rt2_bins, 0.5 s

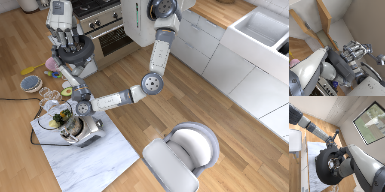R 390 34 1458, 7 0 -100, 65 76 5, 38, tips 16 20 125, 24 73 125, 6 73 125, -10 40 66, -21 39 60. L 393 44 1428, -80 -51 29, -58 78 -22, 96, tips 28 11 123, 21 -130 107, 1 -119 116, -16 -104 119, -31 -125 83. Camera 478 535 1825, -34 -38 -86, -77 64 1

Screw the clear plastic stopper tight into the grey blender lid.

0 129 129 124 128 135 128 154 127 128 127 128 128 128 128 128 128 128 128 128 128 128 128 128 128 128 128 128 128 0 128 128 128 128 128 128 128 128 128 128 128 128 128 128 128
